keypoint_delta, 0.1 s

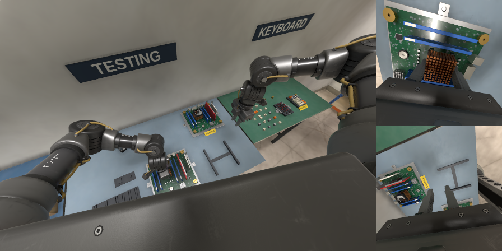R 251 545 383, 0 100 0, 33 0 -94, 28. L -133 756 173, 0 100 0, -40 0 92, 58. Base. Camera 813, 0 84 55, 100 0 0

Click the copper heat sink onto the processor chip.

R500500502499501500499501500 L499513500506500491498501510 B500500500
